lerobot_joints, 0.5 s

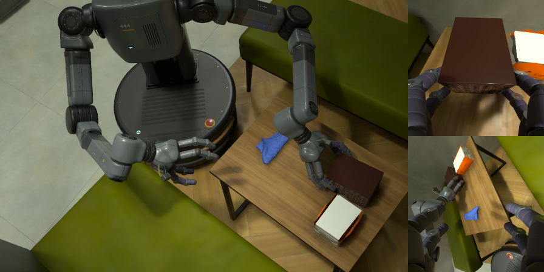R joints 50 9 -34 81 -106 86 -57, 625 173 709, -2 76 -65, 20 -63 -75, 119, tips 22 -69 176, 22 69 176, -22 69 176, -22 -69 176. L joints -4 65 7 102 -153 76 -27, 621 620 532, 42 56 -71, 80 -60 0, 110, tips 22 67 177, 22 -62 177, -22 -62 177, -22 64 177. Torso joints 258. Camera 1348 350 2077, -52 -10 -85, 5 99 -15
{"right_j1.pos": 50.3, "right_j2.pos": 8.7, "right_j3.pos": -33.7, "right_j4.pos": 80.8, "right_j5.pos": -105.8, "right_j6.pos": 86.1, "right_j7.pos": -57.1, "right_grip.pos": 78, "right_thumb_x.pos": 22.1, "right_thumb_y.pos": -69.0, "right_thumb_z.pos": 176.1, "right_index_x.pos": 22.1, "right_index_y.pos": 68.7, "right_index_z.pos": 176.1, "right_middle_x.pos": -22.1, "right_middle_y.pos": 68.7, "right_middle_z.pos": 176.1, "right_ring_x.pos": -22.1, "right_ring_y.pos": -68.7, "right_ring_z.pos": 176.1, "left_j1.pos": -4.1, "left_j2.pos": 64.9, "left_j3.pos": 7.3, "left_j4.pos": 102.2, "left_j5.pos": -153.4, "left_j6.pos": 76.3, "left_j7.pos": -26.7, "left_grip.pos": 73, "left_thumb_x.pos": 22.1, "left_thumb_y.pos": 67.1, "left_thumb_z.pos": 177.5, "left_index_x.pos": 22.1, "left_index_y.pos": -62.4, "left_index_z.pos": 176.9, "left_middle_x.pos": -22.1, "left_middle_y.pos": -62.5, "left_middle_z.pos": 176.9, "left_ring_x.pos": -22.1, "left_ring_y.pos": 64.4, "left_ring_z.pos": 176.7, "t1.pos": 258.1}

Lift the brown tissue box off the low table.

{"right_j1.pos": 50.3, "right_j2.pos": 8.7, "right_j3.pos": -33.7, "right_j4.pos": 80.7, "right_j5.pos": -105.7, "right_j6.pos": 86.2, "right_j7.pos": -57.1, "right_grip.pos": 79, "right_thumb_x.pos": 22.1, "right_thumb_y.pos": -69.2, "right_thumb_z.pos": 176.3, "right_index_x.pos": 22.1, "right_index_y.pos": 68.6, "right_index_z.pos": 176.0, "right_middle_x.pos": -22.1, "right_middle_y.pos": 68.6, "right_middle_z.pos": 176.0, "right_ring_x.pos": -22.1, "right_ring_y.pos": -68.6, "right_ring_z.pos": 176.0, "left_j1.pos": -3.4, "left_j2.pos": 64.3, "left_j3.pos": 6.4, "left_j4.pos": 100.8, "left_j5.pos": -153.9, "left_j6.pos": 75.0, "left_j7.pos": -27.2, "left_grip.pos": 83, "left_thumb_x.pos": 22.1, "left_thumb_y.pos": 71.6, "left_thumb_z.pos": 175.9, "left_index_x.pos": 22.1, "left_index_y.pos": -72.3, "left_index_z.pos": 175.3, "left_middle_x.pos": -22.1, "left_middle_y.pos": -72.4, "left_middle_z.pos": 175.2, "left_ring_x.pos": -22.1, "left_ring_y.pos": 72.3, "left_ring_z.pos": 175.5, "t1.pos": 257.9}
